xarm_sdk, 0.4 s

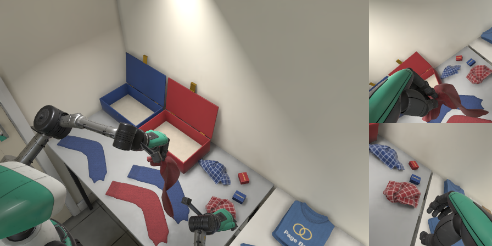R 531 -340 157, 0 0 -100, 99 -17 0, 40, tips 15 19 124, 21 74 125, 4 74 125, -13 74 122, -28 77 109. L 485 -102 419, 1 1 -100, -100 -3 -1, 0, tips 15 -37 125, 22 -52 126, 1 -50 126, -12 -47 122, -28 -49 109. Base. Camera 116 -561 1205, 50 47 -73, 67 -74 -1
right.set_servo_cartesian([531.1, -339.6, 156.5, -179.8, -0.1, 80.1])
right.set_gripper_position(353)
right.move_thumb(15.2, 19.2, 124.0)
right.move_index(21.4, 74.0, 124.9)
right.move_middle(4.1, 74.1, 125.4)
right.move_ring(-12.5, 74.4, 122.0)
right.move_little(-27.9, 76.8, 108.8)
left.set_servo_cartesian([485.2, -101.6, 419.0, -179.6, 0.5, -88.3])
left.set_gripper_position(0)
left.move_thumb(15.4, -37.5, 125.4)
left.move_index(22.0, -52.1, 126.2)
left.move_middle(1.4, -50.2, 126.0)
left.move_ring(-12.4, -46.6, 121.9)
left.move_little(-27.8, -49.4, 109.2)
base.move(0.0, 0.0, 0.0)

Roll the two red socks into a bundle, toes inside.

right.set_gripper_position(356)
right.move_thumb(14.6, 18.4, 124.0)
right.move_index(21.4, 74.5, 125.4)
right.move_middle(4.1, 74.6, 124.7)
right.move_ring(-12.5, 74.6, 122.0)
right.move_little(-27.8, 76.9, 108.8)
left.set_servo_cartesian([485.2, -101.4, 419.1, -179.6, 0.5, -88.3])
left.move_thumb(19.2, -73.8, 106.8)
left.move_index(19.0, -30.9, 115.9)
left.move_middle(4.4, -39.7, 120.5)
left.move_ring(-12.4, -47.4, 121.9)
left.move_little(-27.8, -50.2, 109.2)
